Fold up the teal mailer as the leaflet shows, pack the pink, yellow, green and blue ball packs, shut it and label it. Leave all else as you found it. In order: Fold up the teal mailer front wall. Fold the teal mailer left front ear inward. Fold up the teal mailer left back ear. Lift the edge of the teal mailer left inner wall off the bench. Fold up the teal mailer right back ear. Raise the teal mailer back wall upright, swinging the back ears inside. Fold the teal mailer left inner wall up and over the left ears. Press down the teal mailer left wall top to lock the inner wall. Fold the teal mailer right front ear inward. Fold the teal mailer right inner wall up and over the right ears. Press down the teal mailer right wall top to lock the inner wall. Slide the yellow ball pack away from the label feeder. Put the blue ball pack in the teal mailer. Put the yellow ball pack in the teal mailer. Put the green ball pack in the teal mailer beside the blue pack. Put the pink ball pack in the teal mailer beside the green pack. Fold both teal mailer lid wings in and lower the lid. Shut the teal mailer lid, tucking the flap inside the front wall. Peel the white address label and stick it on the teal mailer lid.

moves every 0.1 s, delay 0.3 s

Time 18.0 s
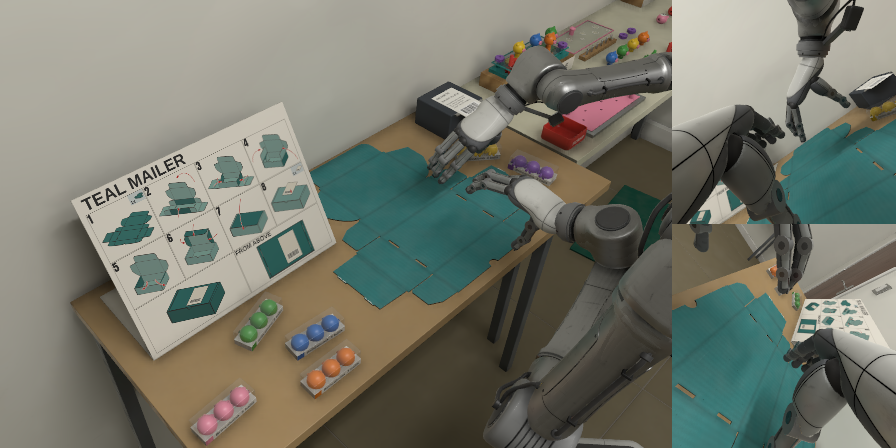C543 R564702511479595522423497437104t508488632i525613635m507613635r489613631e680651523 L575698468459580543554559440104t508513632i525387635m506387635r489386631e566698360

R497500498493504494500 Lt500496501i500501500
Lt500502500i500497499m500499500
Li500498500m500499500
hold
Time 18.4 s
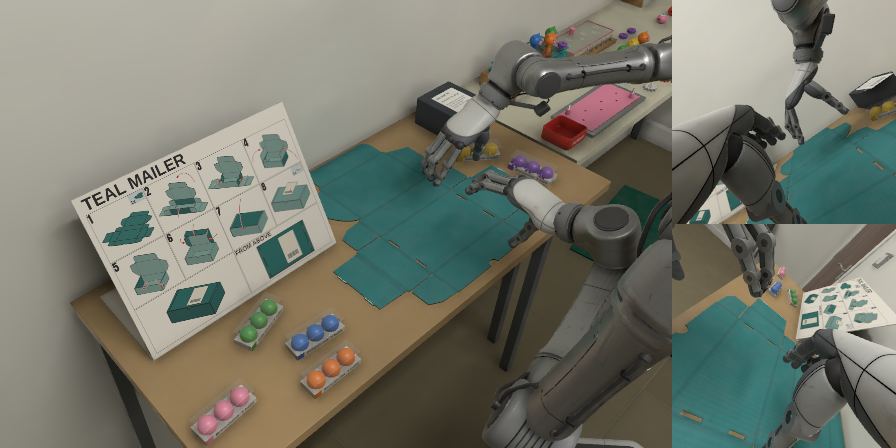C543 R563703509492599508418498444104t509489633i525612635m506612635r489613631e674649524 L575698468460581543554559440104t509509633i525390635m506389635r489387631e566698360

hold
L503506502t501495501i500502501m500502500r500502500
R500502499 L507513506t501492501i500505501m500506500r500505500
R501516500 L509515507t502489500i500508500m500509500r500508500
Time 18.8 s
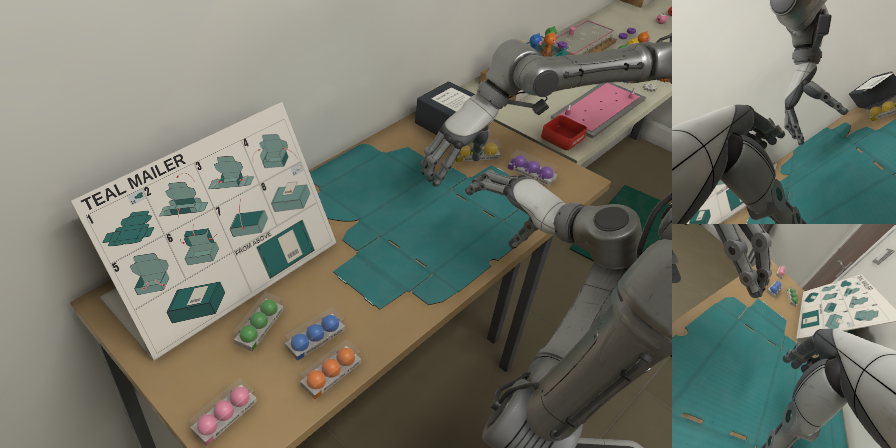C543 R563703509493599508417499444104t509490633i525612635m506612635r489613631e673649524 L575698468460581543554559440104t509510633i525387635m506388635r489387631e566698360

R501531500 L509515506t502490500i500509500m500510500r500510500
R501538500 L509515507t502490500i500509500m500510500r500510500
R501537500 L508515507t501494500i500509500m500510500r500510500e502500507
R501527500 L508515506t501495500i500510500m500506500r500510500
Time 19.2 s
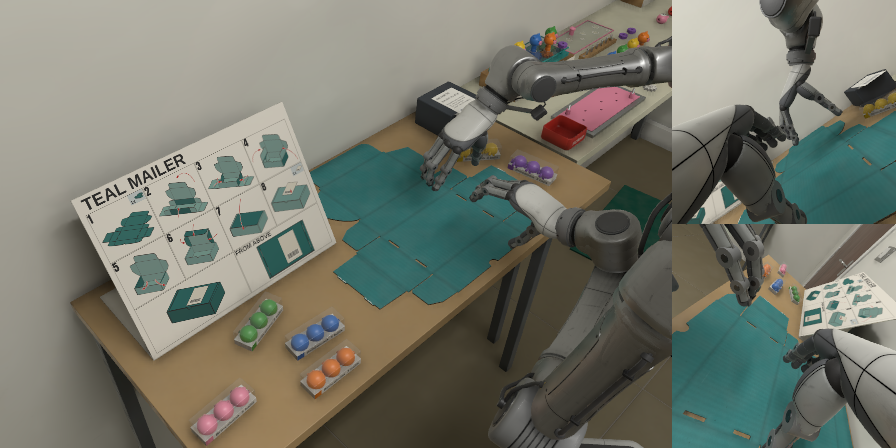C543 R563709509493599508417498444104t509490633i525612635m506612635r489613631e673651523 L578703471459580543554559440089t510500634i525395636m506395635r489394631e568699361

R501517499 L508515506t501495500i500504500m500505500r500505500
R501513498 L509515506i500504500m500505500r500504500
R500511499 L509514506t500495500m500502500
R500506499 L505508503t501484499i500510500m500504500
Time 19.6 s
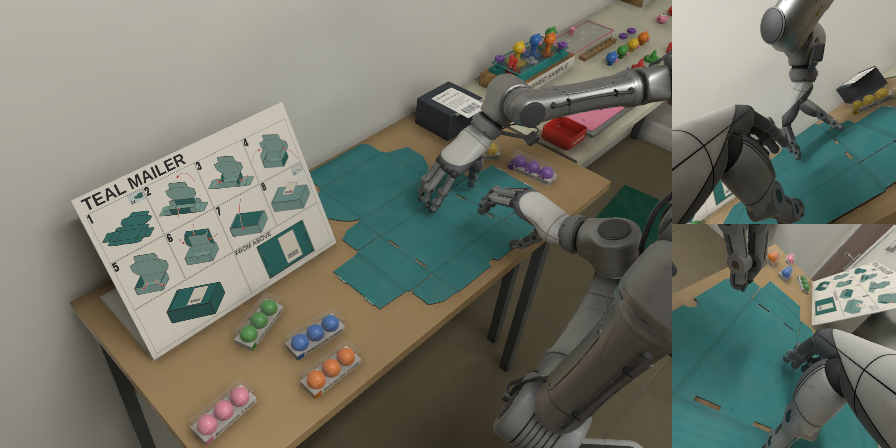C543 R563723510493599508417499444104t509490633i525612635m506612635r489613631e672657519 L581710474459580543554559440069t512491634i525407635m506406635r489407631e570699363

R501503499500500500500 Lt500500501i500501500m500501500
Lt499505500i500499500
Rm500501501 Lt499508500
hold
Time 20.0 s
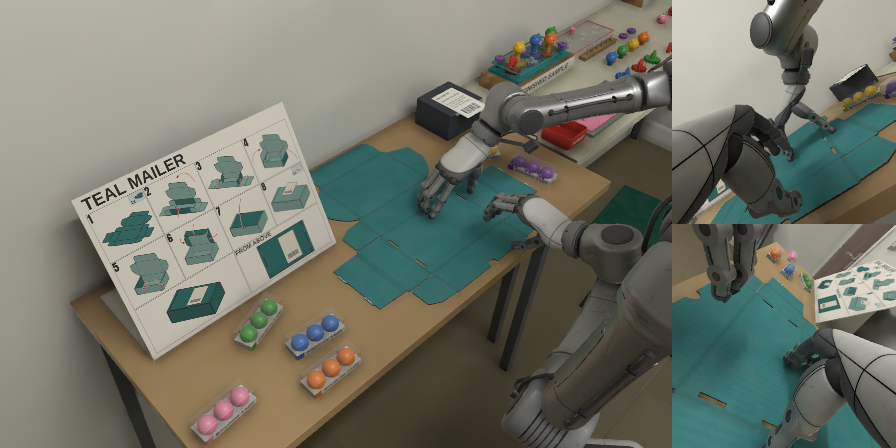C543 R563726510492599508417498444104t509490633i525612635m507612635r489613631e672659518 L584715477459580543554559440052t514480633i525414636m506411635r489409631e573700365

hold
Rt500501500
Rm499501500 L499500499
hold
hold
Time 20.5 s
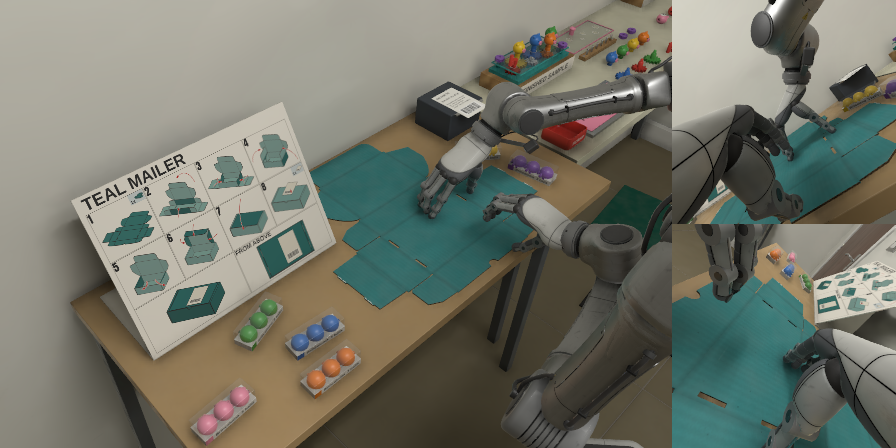C543 R563726510491599507418497444104t509489633i525612635m507612635r489613631e672659518 L584715477460581543554559440061t512488634i525411636m506411635r489409631e573700365

Rm499501501
hold
R500507499 L500503500
R500516499 L499510501
R501520499t500502501m499502501 L497513501
R502521500t501505501m499504501 L497511501
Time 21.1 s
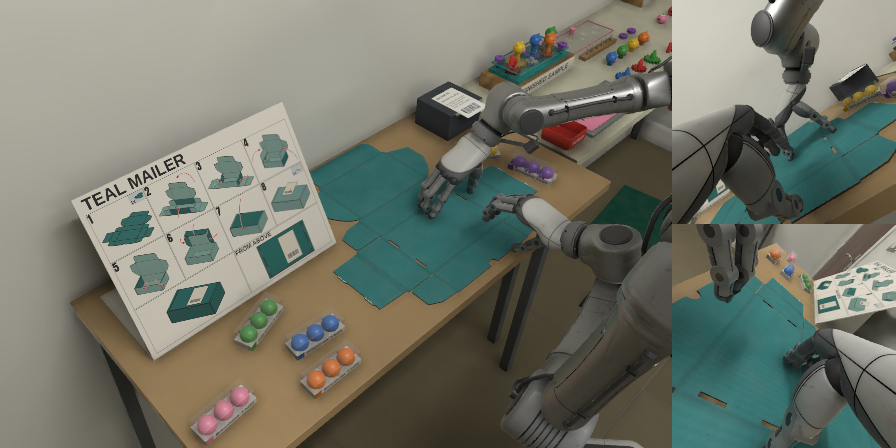C543 R563726510491599507418497443104t509489633i525612635m507612635r489613631e672659518 L584715477460581543554559440061t512488634i525411636m506411635r489409631e573700365

Rt501506501 L497508502
Rt501507502m499506502 L498505503
Rt501509502 L496503504
Rt501508502m498506502 L493502506e494499505
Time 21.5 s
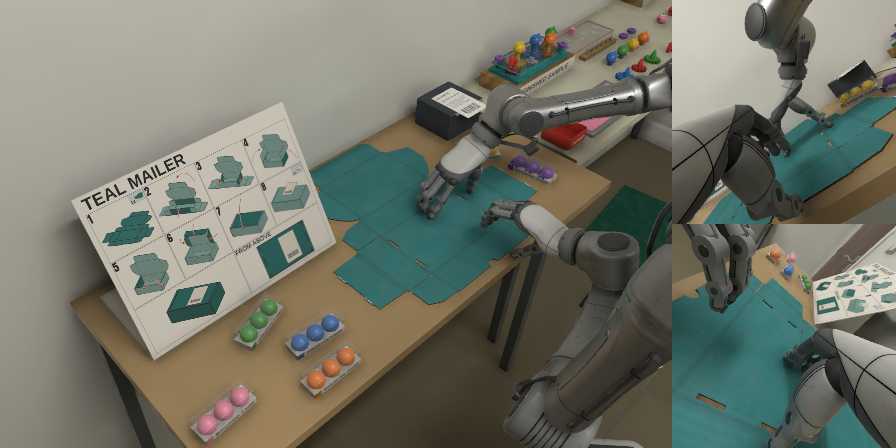C543 R562726509490599508418496443104t508487632i525612635m507610635r489613631e671660517 L584720477459580544554560440061t512488634i525411636m506411635r489409631e573700365

Rm498507502 L491501508
Rm498507501 L491501509
L492502507t500501501
Rm498507501
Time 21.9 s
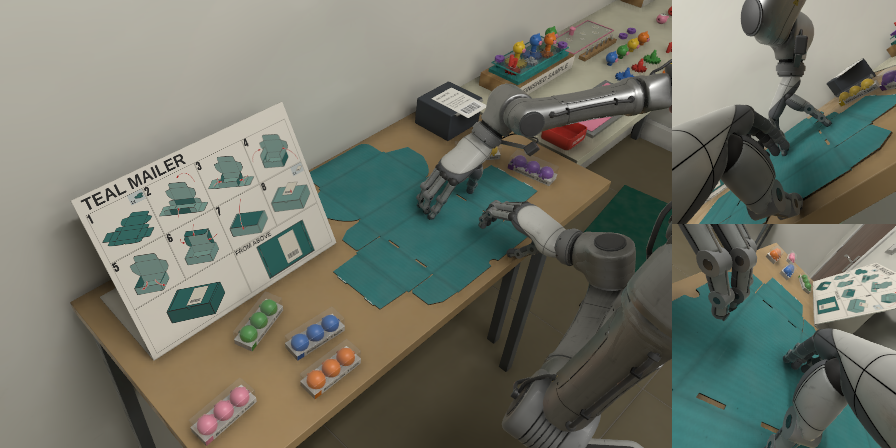C543 R563726510490599508418496443104t508487632i525613635m507611635r489613631e671660517 L583721478460580544554559440060t513486634i525411636m506411635r489409631e572699366

Rm498508501 L494503504t500497501
Ri501500500 L494501504t501495501
L493498505
Rm498509501 L493496505t501492500
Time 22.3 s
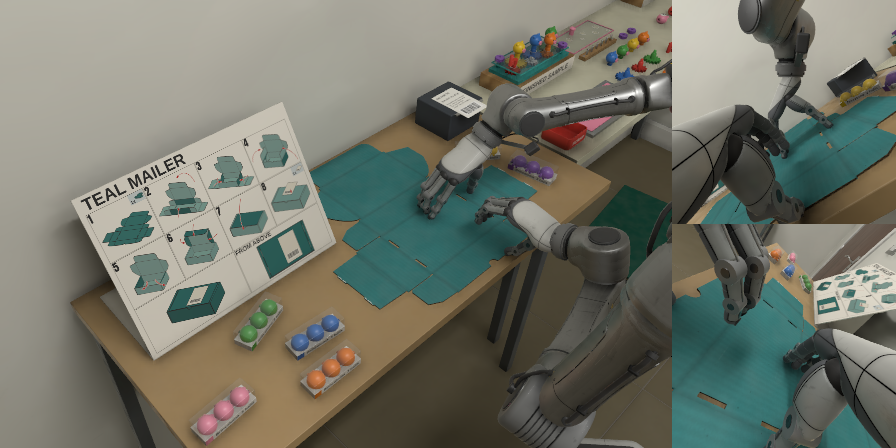C543 R563726510490599509418496443104t508488632i525613635m507611635r489613631e671660517 L582720480460581543554558440065t512492634i525411636m506411635r489409631e572699367

L493494504t502489500
L494493504t502486500
Rt501506501 L494492505t503484500
Rm499509500 L493490506t503481500
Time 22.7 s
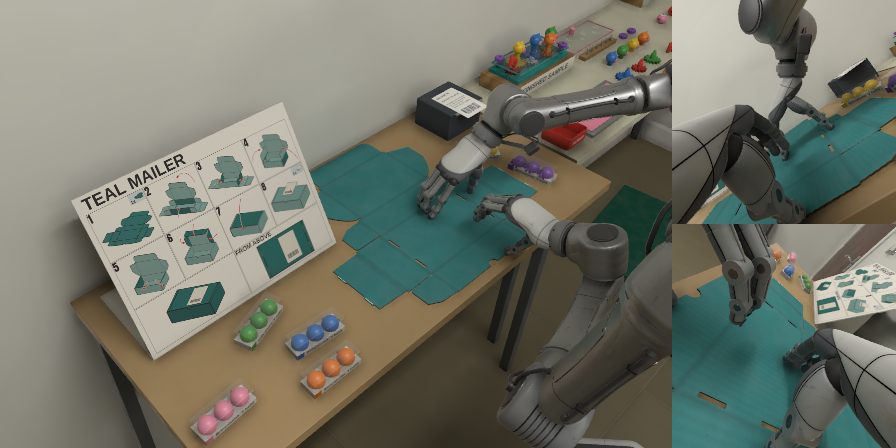C543 R563726510490599508418496443104t509488632i525613635m506611635r489613631e671660517 L581719481460581543554558440070t511497634i525411636m506411635r489409631e571699368

L492489507t504479499
L491488508t504476499e493497508
Ri500499500m500508501 L492488508t500499500
L492488508t499508501
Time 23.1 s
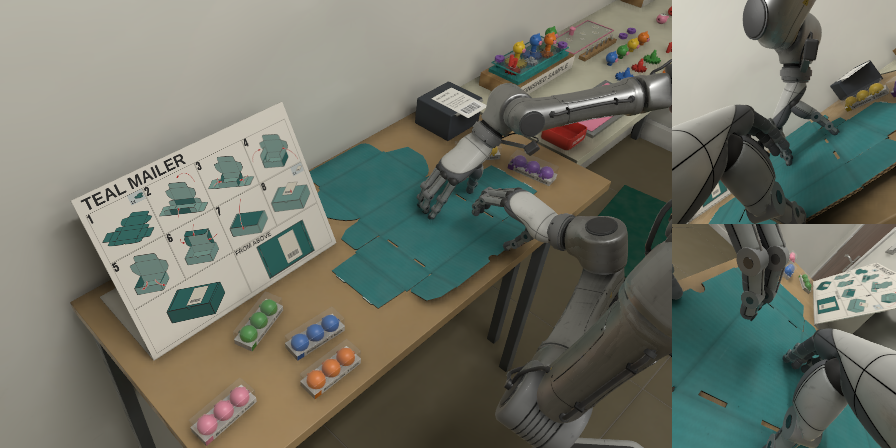C543 R563726510490599509418497443104t509489632i525613635m506613635r489613631e671660517 L580715482460581543554558440072t511499634i525411636m506411635r489409631e571699369

Ri499500500 L495492504t498510501
L501497496
L506500491
Ri500502499 L509503489
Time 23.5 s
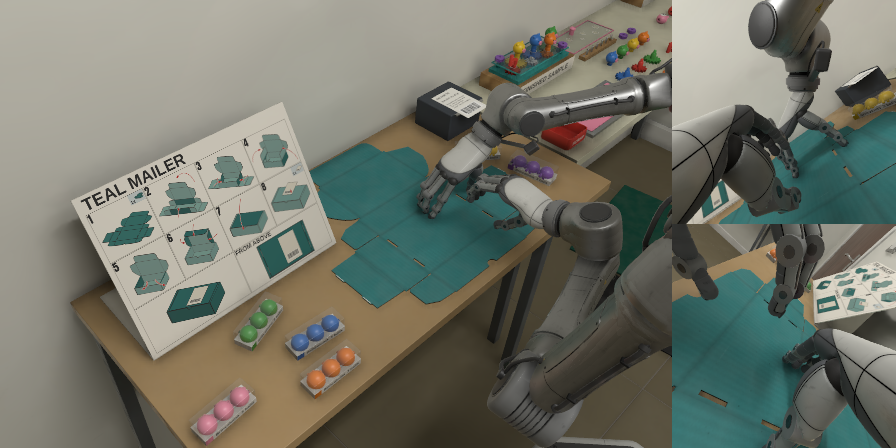C543 R563726510490599509417497444104t509489632i525610635m506613635r489613631e671660517 L577709485460581543554559440055t513482634i525411636m506411635r489409631e569698372

L510504489
Rm500508500 L510504488e504502491
Ri500503499 L503509485e498501486
L489516481e490499478
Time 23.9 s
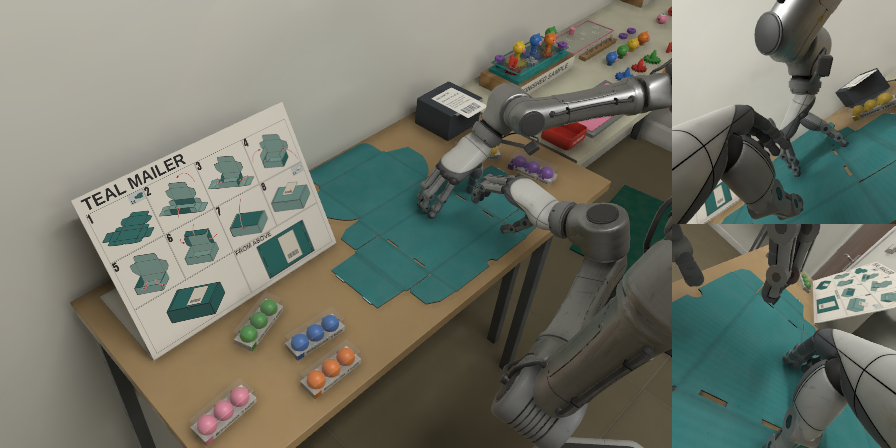C543 R563726510490599509417497444104t509489632i525611635m506613636r489613631e671660517 L580709482459580544554559440061t512488634i525411636m506411635r489409631e570699370

Ri500504499 L479520479e484497473
Rt500505502i500498501m500500501 L475521478e483495472
Rt500511503i500493502m500496501 L480516484e487496479
Rt500520503i500489503m500494501 L490508493e494498490
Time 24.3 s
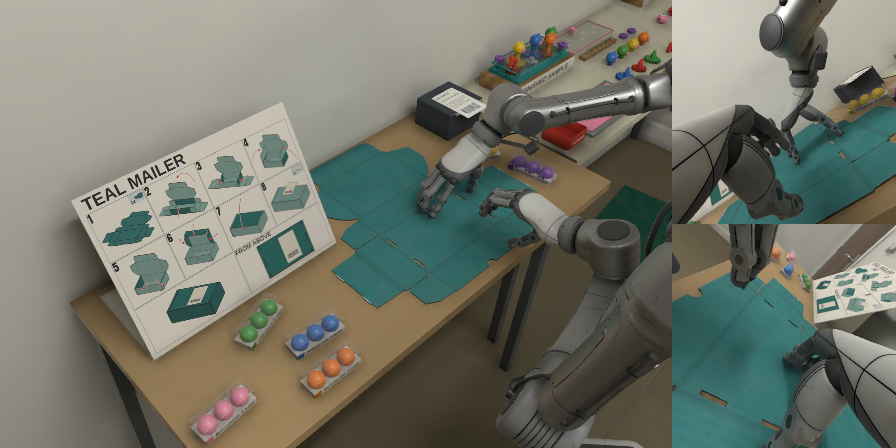C543 R563726510490599509417497444104t509489632i525611635m506613635r489613631e671660517 L581713475459580544554560440061t512488634i525411636m506411635r489409631e570699363

Rt500519504i500493502m500496501 L498503499e499500498
Rt500516504i500496501m500498501
Rt500512504i500498501m500499501
Rt500510503i500499500m501500501
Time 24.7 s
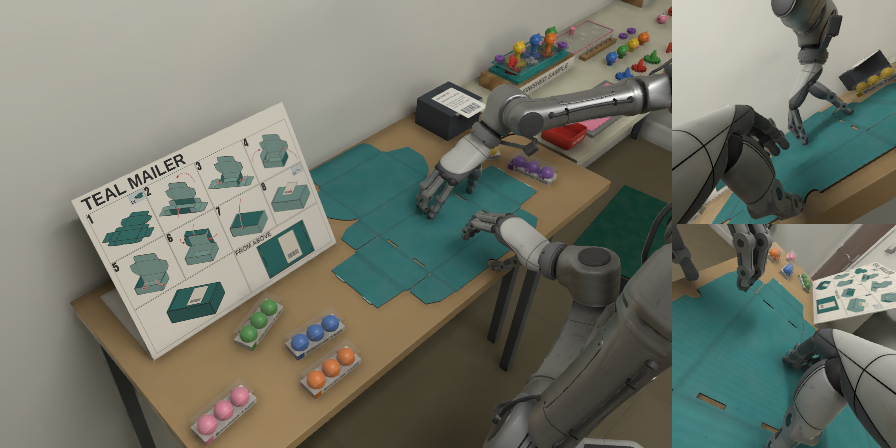C543 R562726510490599508417496444104t508487632i524610636m506610635r489613631e671660517 L573719468460580544554560440061t512488634i525411636m506411635r489409631e564697355

Rt500508502i501500500
Rt500506502i501500500m501501501 L498502502
Rt500505501
Ri500501500 L498501502
